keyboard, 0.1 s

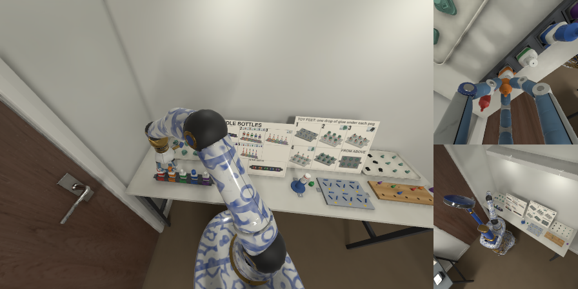R -241 626 422, -1 100 -2, 17 -1 -99, 17, tips 0 -16 146, 14 8 146, -15 8 146. Base. Camera 1507, 0 73 69, 100 0 0

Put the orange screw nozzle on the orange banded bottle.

> s1 e12 x15
